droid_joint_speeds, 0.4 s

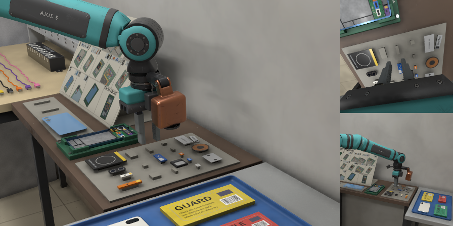R joints 53 11 98 0 71 53, 480 -553 54, 0 0 -100, 96 -27 0, 26. Camera -235 -1386 504, 64 68 -34, 71 -70 -6

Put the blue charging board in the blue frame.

[0.07, 0.09, -0.05, 0.00, -0.04, -0.07, 0.76]
